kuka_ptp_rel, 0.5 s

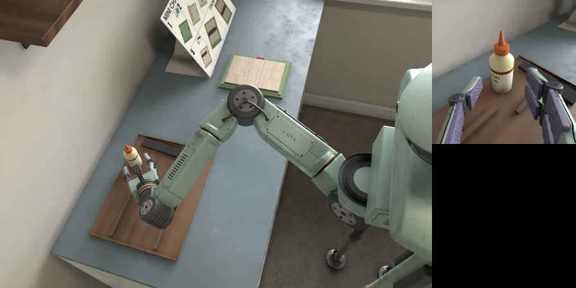R joints 30 105 -106 103 -136 102 118, 857 6 78, 64 -64 -43, -70 -71 0, 62. Torso joints 587. Base. Camera 383 414 1031, 23 -49 -84, -95 -30 -8

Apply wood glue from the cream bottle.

PTP_REL {A1 0.40, A2 -1.23, A3 -1.61, A4 -3.85, A5 -1.90, A6 -3.79, A7 -1.64}
